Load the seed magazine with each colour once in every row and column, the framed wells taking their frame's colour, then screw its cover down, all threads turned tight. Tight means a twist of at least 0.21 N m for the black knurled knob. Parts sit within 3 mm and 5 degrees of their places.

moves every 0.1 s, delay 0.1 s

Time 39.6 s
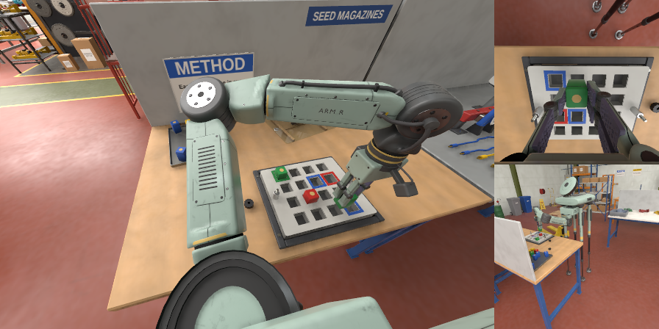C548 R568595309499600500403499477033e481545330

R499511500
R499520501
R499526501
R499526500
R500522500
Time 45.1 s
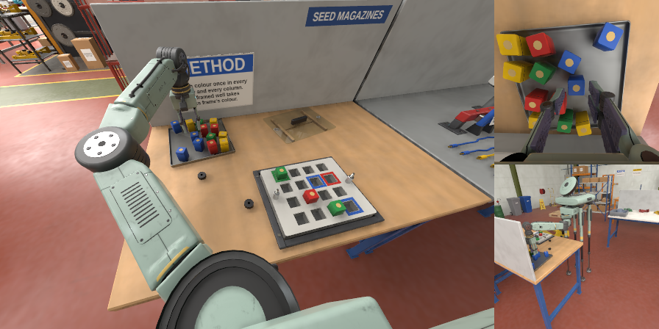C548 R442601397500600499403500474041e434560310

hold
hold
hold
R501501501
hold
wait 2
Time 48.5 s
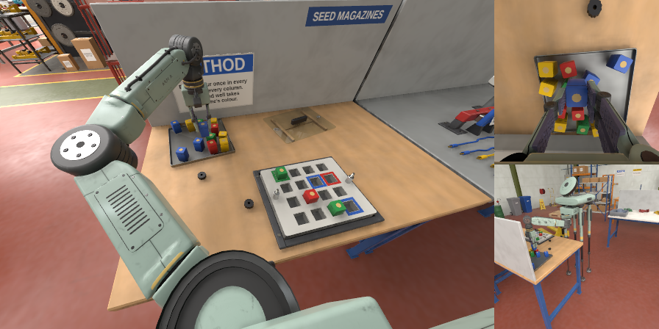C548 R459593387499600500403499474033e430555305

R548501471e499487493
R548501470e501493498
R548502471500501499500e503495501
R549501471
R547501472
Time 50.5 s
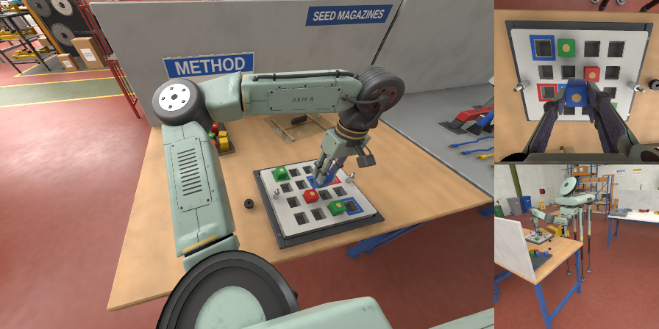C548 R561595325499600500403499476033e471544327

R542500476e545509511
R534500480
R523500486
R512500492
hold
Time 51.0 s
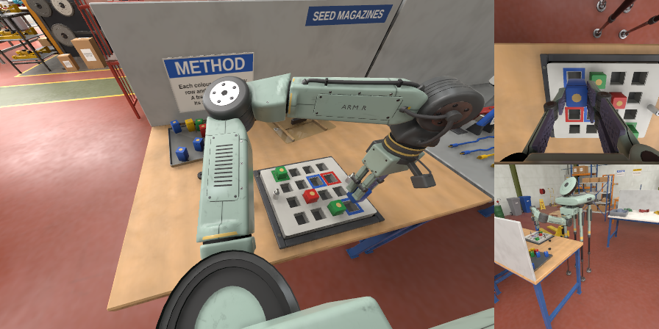C548 R580595313499600500403499477033e492545331

R500500500
hold
hold
R500505500
R500511501
R500519501
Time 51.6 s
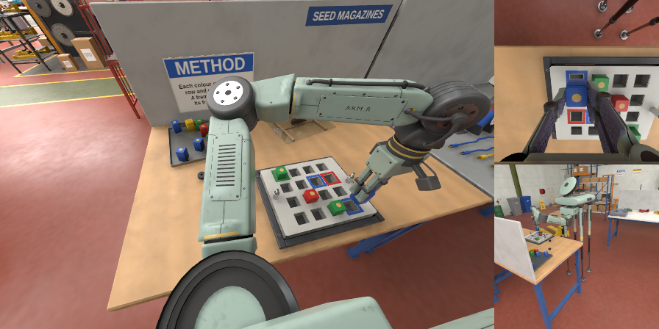C548 R581596313500600500403500477033e493545332

R500525501
R500526500
R500522500
R500517500
R500512500
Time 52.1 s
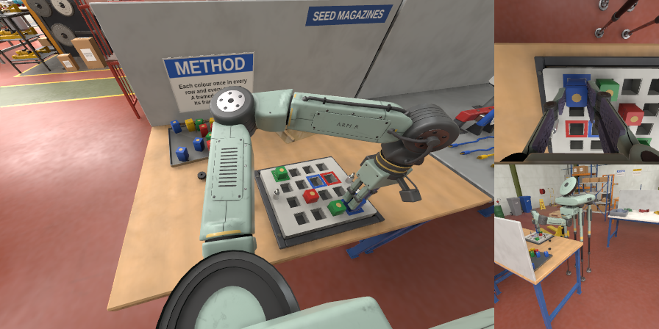C548 R581608313500600500403500477033e493551334

hold
R500502500
hold
hold
R500500500500500500510
R500500500500500500508
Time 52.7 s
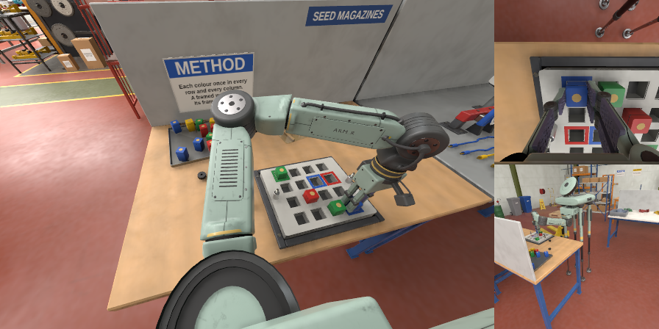C548 R581611313500600500403500477033e493553334

hold
hold
R500497500
R500491500e500493498
R498480501e498487496
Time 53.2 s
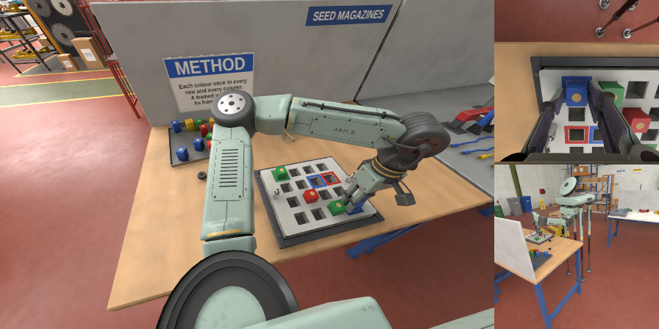C548 R581610313500600500403500477041e493552334

R495468502
R482470507500501500500
R465482514500503500500
R452494519500503501500
R447500521500503501500e447508491
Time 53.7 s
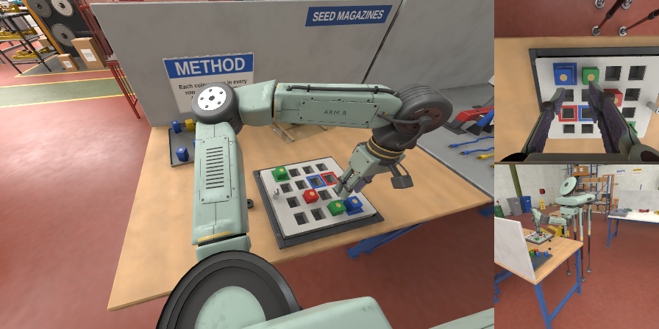C548 R571598317500600500402500479041e485548332

R448502520500504500500e447511488
R448502520500504500500e449512485
R449502520500504501500
R449502520500504501500e454510479
R448502521500503501500e454500472
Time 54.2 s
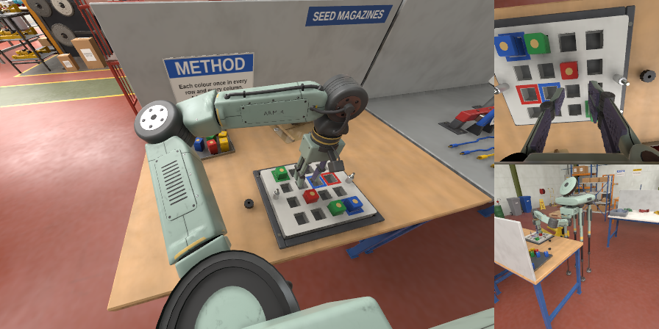C548 R543599328500600500401500486041e457554325

R448501521500503501500e457497469
R448501521500504501500e460502469
R448501521500504501500e464497466
R449501520500503501500e468498467
R448501520500503501500e472506471
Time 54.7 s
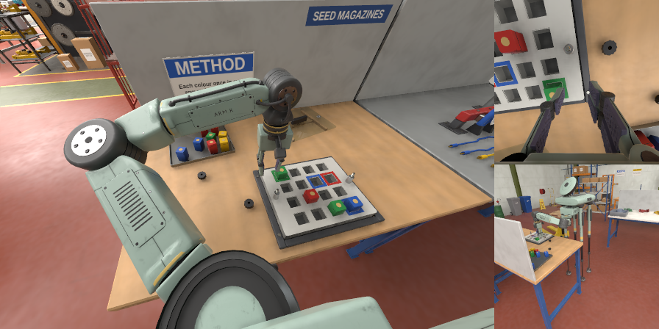C548 R515599339500600500400500492041e434554309

R448502521500504500500e476501470
R449502521500504500500e480493469
R448501520500503501500e483497473
R448501520500503501500e485507479
R448502521501504501500e488507482
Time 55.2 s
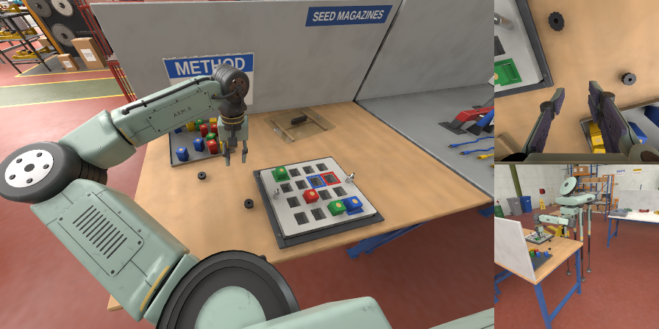C548 R490600349500600499400500498041e422555293

R448502521501504500500e491495480
R448501521500504501500e493492482
R448501521500503501500e495499489
R449502520500503501500e496505494
R449502521501504500500e497506497
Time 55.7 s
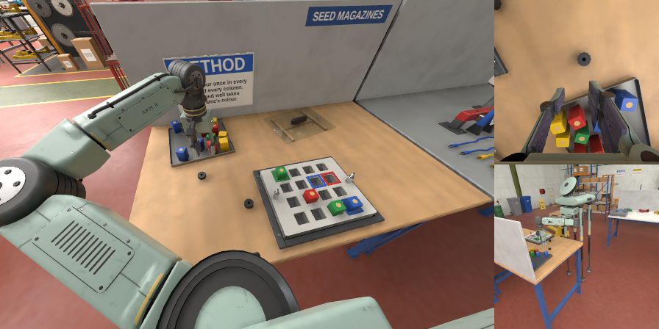C548 R460601361500600499400500505041e417555284

R452501520501504500500
R456501518501503501500
R464501515500502501500
R476501510500502501500
R488500506
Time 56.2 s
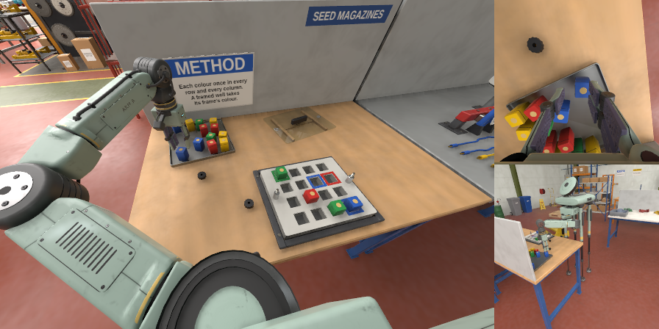C548 R438601370500600499401500511041e416559284

R496500503
hold
hold
R501504500
R500509500e499501498
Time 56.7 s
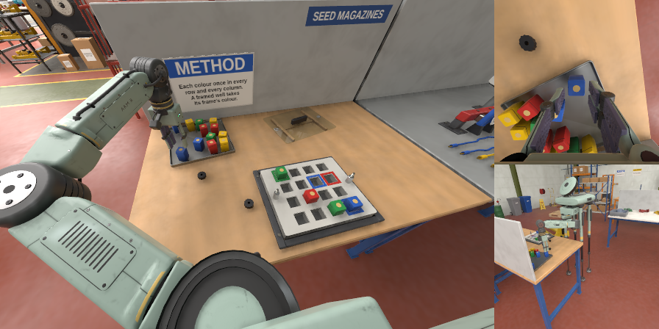C548 R434602372500600500401500512041e416559285

R500517500
R500522500
R500519500
R500513500
R500506500
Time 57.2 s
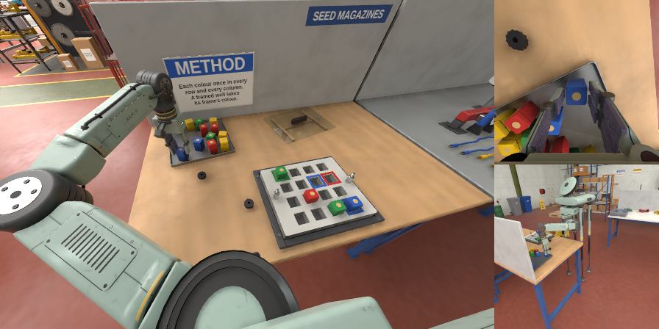C548 R435610372500600500401500512041e415563285

hold
hold
hold
R500500500500500500486
hold
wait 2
